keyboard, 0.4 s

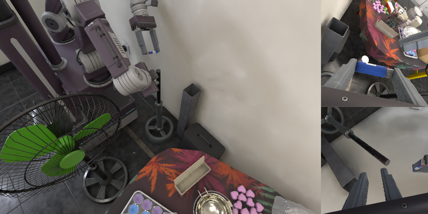R -30 587 519, 22 72 65, -47 -51 72, 27. L -44 574 677, 27 63 -73, -67 -43 -61, 70. Camera 869, 0 84 55, 100 0 0

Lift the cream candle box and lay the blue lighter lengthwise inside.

R> d11 f26 s43 k8 q13 l4 L> a16 r4 w26 i2 q11 j12 x10
